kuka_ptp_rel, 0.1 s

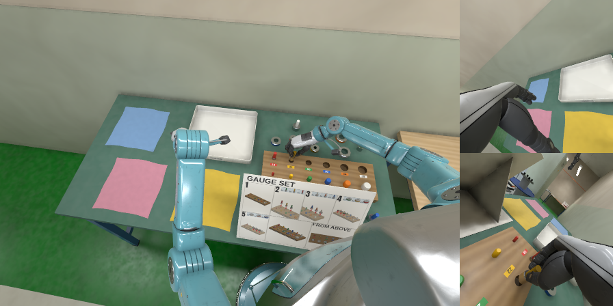R joints 24 46 -34 71 90 -50 -62, 462 -330 932, 4 6 -100, 61 79 7, 5, tips 15 36 124, 21 56 125, 4 56 124. L joints 50 1 -29 91 7 -101 29, 559 83 1191, 0 0 -100, -100 0 0, 96, tips 15 12 123, 21 -106 124, 4 -106 125. Torso joints 499. Base. Camera 159 185 1834, 44 -27 -86, -55 -83 -2

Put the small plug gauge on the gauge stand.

R: PTP_REL {A1 0.01, A2 -0.13, A3 0.00, A4 -0.26, A5 0.04, A6 0.03, A7 -0.23}
R: GRIP(0.0)
L: PTP_REL {A1 0.01, A2 0.00, A3 0.01, A4 -0.05, A5 0.01, A6 0.03, A7 -0.01}
